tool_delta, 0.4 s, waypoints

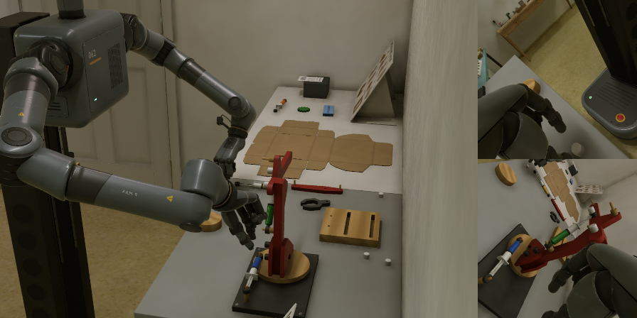R 18 685 1124, 40 91 -10, 31 -4 95, 12, tips 17 26 124, 25 67 125, 6 44 75, -13 41 66. L -58 855 1773, 0 100 0, 47 0 88, 14, tips 17 -25 123, 25 -68 125, 6 -44 75, -13 -40 66. Base. Camera 907, -1 41 91, 100 1 0

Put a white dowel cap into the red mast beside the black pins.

R500500499500499500499t500500500i499500500m500500500r500500500 L501502506499500501499t500501501i500500500m500500500r500500500 B500500500
